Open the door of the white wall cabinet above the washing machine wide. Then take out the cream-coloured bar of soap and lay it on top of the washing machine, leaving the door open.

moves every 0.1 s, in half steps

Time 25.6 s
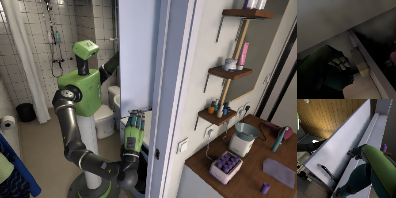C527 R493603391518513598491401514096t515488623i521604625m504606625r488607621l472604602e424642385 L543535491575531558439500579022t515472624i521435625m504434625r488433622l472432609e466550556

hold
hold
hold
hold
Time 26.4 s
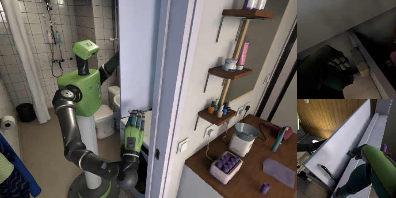C527 R493603391518513598491401514096t515488623i521604625m504606625r488607621l472604602e424642385 L543535491575531558439500579022t515472624i521435625m504434625r488433622l472432609e466550556

hold
hold
hold
hold
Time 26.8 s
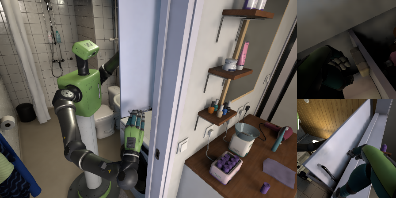C527 R493603391518513598491401514096t515488623i521604625m504606625r488607621l472604602e424642385 L543535491575531558439500579022t515472624i521435625m504434625r488433622l472432609e466550556

L500500498498500502500t500506500i500494500m500494500r500494500l500494500
L500498496496500504500t500512500i500488500m500488500r500489500l500489500
L499500492493498507500t500516500i500484500m500484500r500488500l500486500
L499500490491498507500t500517500i500483500m500483500r500486500l500483499
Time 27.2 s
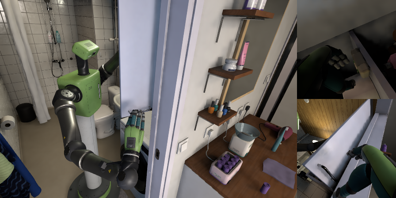C527 R493603391518513598491401514096t515488623i521604625m504606625r488607621l472604602e424642385 L543535490574537557439501579050t515486625i521420625m504420625r488422622l472418609e466551554

L499500490491498507500t500518500i500483500m500483500r500484500l500484497
L499500490493498507500t500518500i500487501m500483501r500483500l500485495
L499500490493498507500t500517499i500484499m500483500r500484500l500487494
L499500490493498507500t500512498i500488499m500488500r500486500l500491496
